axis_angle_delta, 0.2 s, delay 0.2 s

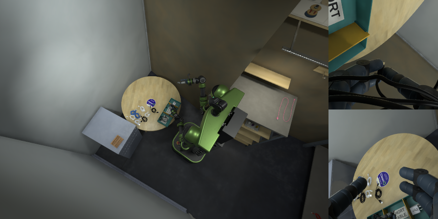R 494 -302 433, 79 21 -57, -16 -84 -52, 46, tips 0 -32 146, 12 31 146, -12 31 147. L 473 -124 140, 71 -60 -36, 60 25 76, 0, tips 0 7 144, 12 -9 146, -12 -9 147. Base. Camera 111 561 1984, 20 -30 -93, -81 -59 1

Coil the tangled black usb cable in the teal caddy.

right position: 0.0 0.0 0.0; gripper: 4.6; index: 0.0 -0.1 0.1; middle: 0.0 0.0 0.0
left position: 0.0 -0.1 -3.7; rotation: 0.82 0.56 -0.16 20.3; thumb: 0.0 -2.1 -1.3; index: 0.0 1.8 -0.9; middle: 0.0 2.0 -1.1
base: 0.0 0.0 0.0
